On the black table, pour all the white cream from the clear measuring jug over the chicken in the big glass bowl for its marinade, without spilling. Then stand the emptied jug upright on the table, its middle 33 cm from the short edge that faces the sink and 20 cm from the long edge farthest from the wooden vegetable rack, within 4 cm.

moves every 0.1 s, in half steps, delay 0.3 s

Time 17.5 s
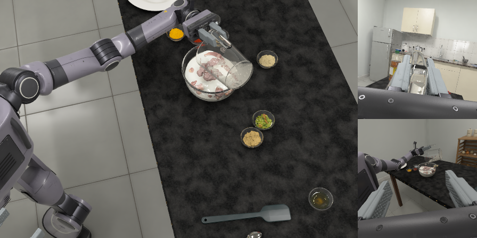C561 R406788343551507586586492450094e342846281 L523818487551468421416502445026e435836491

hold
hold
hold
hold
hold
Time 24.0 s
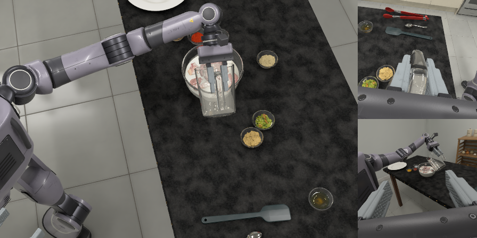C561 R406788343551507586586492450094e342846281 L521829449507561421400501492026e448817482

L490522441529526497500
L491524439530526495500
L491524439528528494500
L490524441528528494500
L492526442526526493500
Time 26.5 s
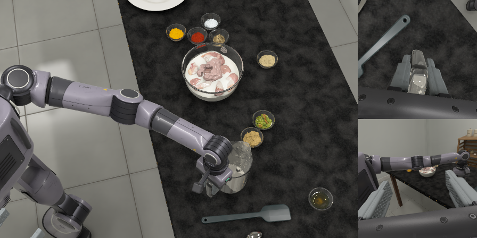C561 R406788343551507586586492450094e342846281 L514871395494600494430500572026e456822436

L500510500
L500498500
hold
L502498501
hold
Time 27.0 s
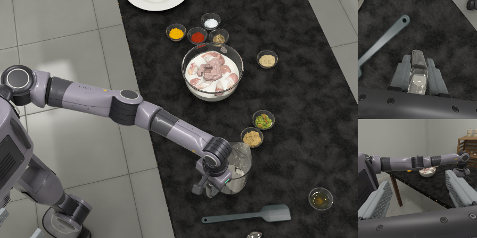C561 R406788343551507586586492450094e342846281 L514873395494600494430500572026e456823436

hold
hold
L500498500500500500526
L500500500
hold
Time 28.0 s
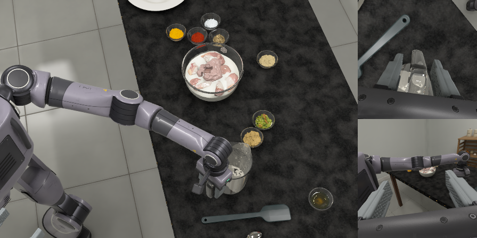C561 R406788343551507586586492450094e342846281 L514873395494600494430500572052e456822436

L502482501500500500511
L501462503
L503442504
L504424505
L503414504
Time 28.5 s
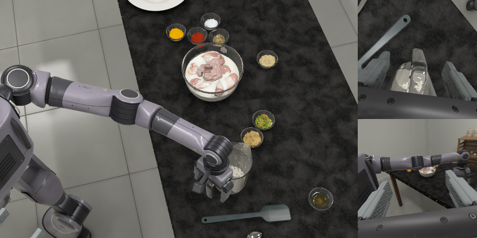C561 R406788343551507586586492450094e342846281 L515870395494600494430500572092e456822436

L503412504
L504418502
L502436501
L502458501
L502480501
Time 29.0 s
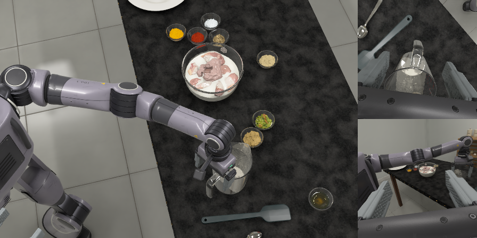C561 R406788343551507586586492450094e342846281 L516849396494600494430500572093e457812435

L500492500
hold
hold
hold
hold
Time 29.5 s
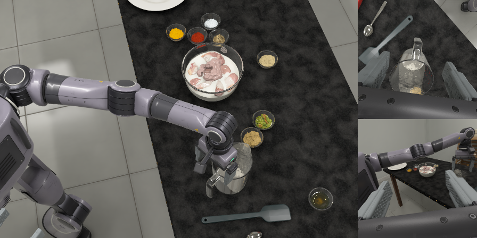C561 R406788343551507586586492450094e342846281 L516841396494600494430500572093e457805432

hold
hold
hold
hold
hold
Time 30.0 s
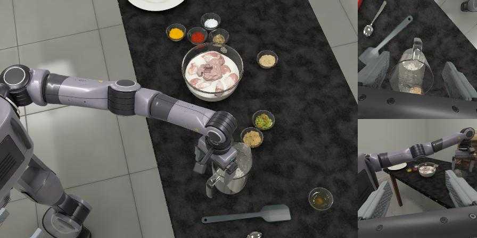C561 R406788343551507586586492450094e342846281 L516841396494600494430500572093e457805433

hold
hold
hold
hold
hold
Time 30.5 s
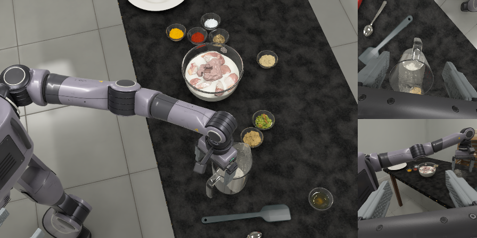C561 R406788343551507586586492450094e342846281 L516842396494600494430500572093e457805433

hold
hold
hold
hold
hold
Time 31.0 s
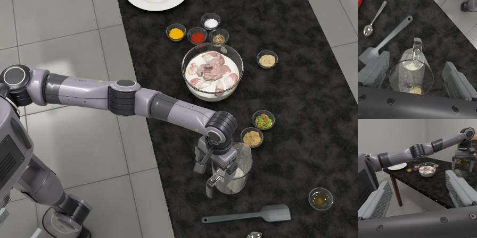C561 R406788343551507586586492450094e342846281 L516842396494600494430500572093e457805433

hold
hold
hold
hold
hold
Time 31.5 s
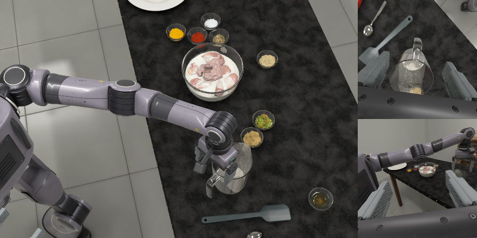C561 R406788343551507586586492450094e342846281 L516842396494600494430500572093e457805433

hold
hold
hold
hold
hold
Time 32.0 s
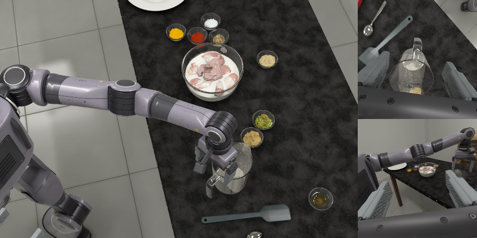C561 R406788343551507586586492450094e342846281 L516842396494600494430500572093e457805433

done
